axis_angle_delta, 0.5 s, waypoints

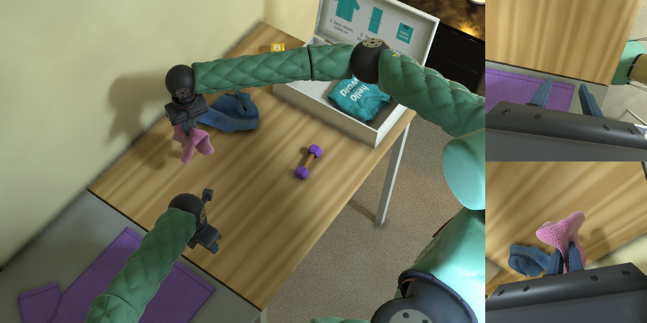R 938 -57 170, 0 -1 -100, 37 93 0, 11. L 659 181 152, 0 -18 -98, -100 -7 2, 51. Base. Camera 0 697 1670, 41 -42 -81, -75 -66 -4

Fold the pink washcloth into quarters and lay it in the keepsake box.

right position: -0.1 -6.3 1.5; rotation: 0.00 0.00 -1.00 20.7; gripper: 0.6
left position: 0.0 0.0 0.0
base: 0.0 0.0 0.0
